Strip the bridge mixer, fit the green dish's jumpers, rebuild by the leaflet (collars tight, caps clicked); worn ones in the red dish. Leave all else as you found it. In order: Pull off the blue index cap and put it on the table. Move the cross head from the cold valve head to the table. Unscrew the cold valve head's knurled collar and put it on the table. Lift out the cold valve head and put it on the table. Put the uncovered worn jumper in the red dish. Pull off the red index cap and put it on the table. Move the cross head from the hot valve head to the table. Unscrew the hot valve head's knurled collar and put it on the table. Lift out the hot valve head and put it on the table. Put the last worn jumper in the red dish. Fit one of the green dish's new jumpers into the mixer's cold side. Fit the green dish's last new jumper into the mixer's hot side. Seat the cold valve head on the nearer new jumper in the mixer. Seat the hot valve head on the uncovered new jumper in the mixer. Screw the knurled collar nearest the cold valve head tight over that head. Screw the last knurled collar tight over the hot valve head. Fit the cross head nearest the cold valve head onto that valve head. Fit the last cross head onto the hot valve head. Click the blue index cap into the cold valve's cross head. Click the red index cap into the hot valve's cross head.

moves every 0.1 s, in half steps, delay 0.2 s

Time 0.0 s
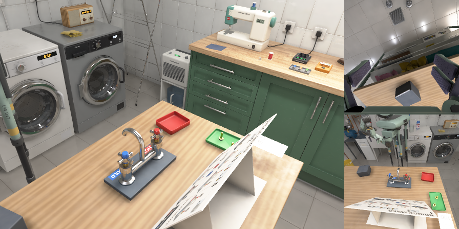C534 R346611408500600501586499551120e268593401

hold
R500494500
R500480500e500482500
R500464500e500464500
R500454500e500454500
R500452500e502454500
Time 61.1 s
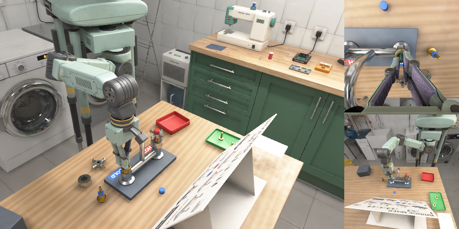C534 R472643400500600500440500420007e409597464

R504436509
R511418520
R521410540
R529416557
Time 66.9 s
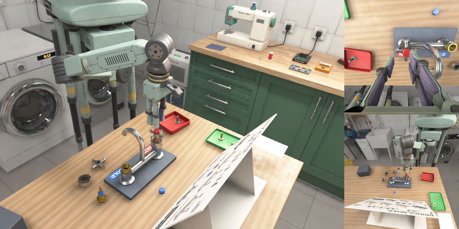C534 R494626431500600501440500420032e416598461

hold
hold
R500512502
R499522502
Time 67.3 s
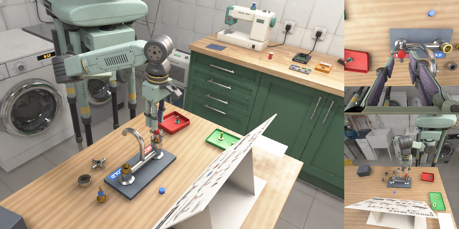C534 R494626430500600500440500420032e416598461

R498528500500498500500e488508501
R498528499e487494507
R500520500e489492507
R500512500
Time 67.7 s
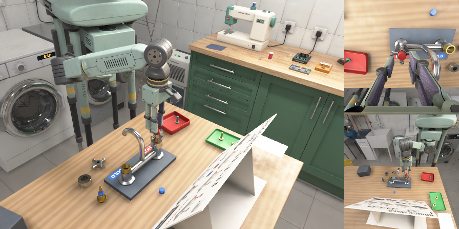C534 R494629430500600500441499420032e415599461

hold
R500502500
R500500500500500498468
hold
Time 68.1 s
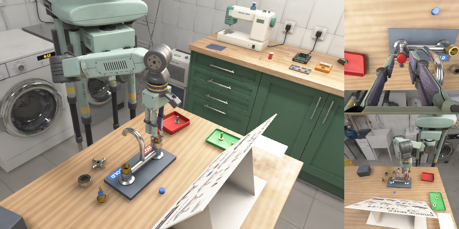C534 R494633430500600500441500419032e413598462

hold
hold
hold
hold
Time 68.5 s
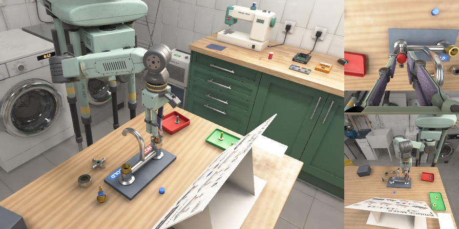C534 R494633430500600500441500419020e413599462

hold
hold
hold
hold
